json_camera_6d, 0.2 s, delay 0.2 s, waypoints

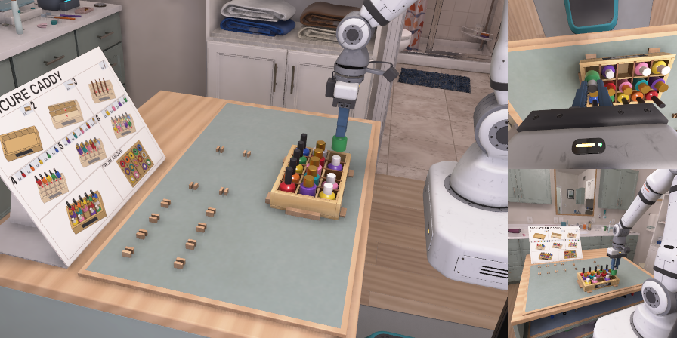R 199 -91 1138, -4 87 50, -26 47 -84, 18. Base. Camera 601, 4 -87 -50
{"arm": {"position": [0.199, -0.091, 1.138], "rotation": [0.964, 0.166, -0.206, -0.261, 0.469, -0.844], "gripper": 0.018}, "base": [0.000, 0.000, 0.000]}

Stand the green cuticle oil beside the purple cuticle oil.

{"arm": {"position": [0.199, -0.076, 1.145], "rotation": [0.964, 0.170, -0.203, -0.260, 0.472, -0.842], "gripper": 0.000}, "base": [0.000, 0.000, 0.000]}
